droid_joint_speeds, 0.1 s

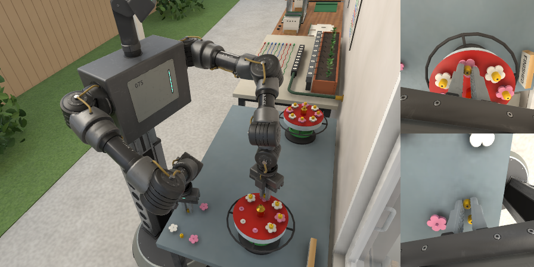R joints 71 4 -126 113 -62 -31 78, 294 -87 816, 0 0 -100, -88 -48 0, 14. L joints 93 2 -118 73 -64 10 68, 570 61 966, 0 0 -100, 100 -9 0, 14. Torso joints 855. Base. Camera 884 -544 1805, -56 55 -62, 75 65 -10

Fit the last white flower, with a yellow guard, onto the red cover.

[0.06, 0.00, 0.03, 0.08, -0.05, 0.03, 0.08, 1.00, -0.01, 0.00, 0.00, -0.01, 0.00, 0.00, -0.01, 1.00, 0.002, 0.000, 0.000, 0.00]
